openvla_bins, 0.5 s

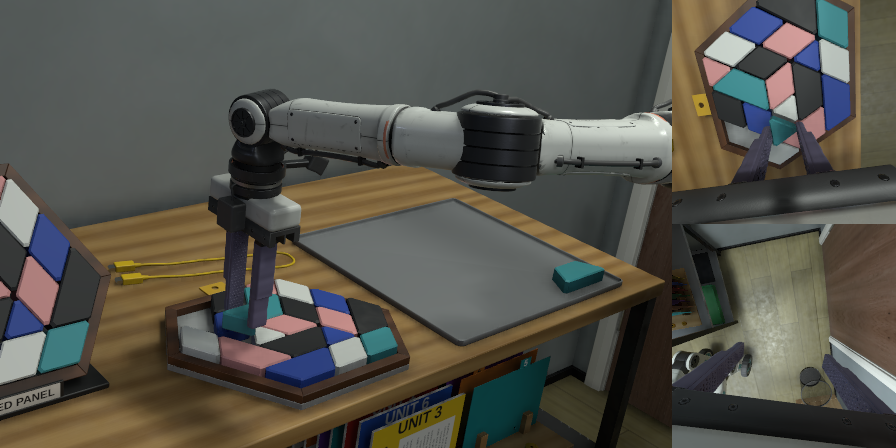R 909 -190 1880, -11 91 39, 92 -5 39, 128. L -117 110 1284, -11 91 39, 65 36 -67, 40. Base. Camera 692, 11 -91 -39

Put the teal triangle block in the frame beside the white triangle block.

128 128 128 128 128 128 255 126 144 135 128 128 128 60 128 128 128
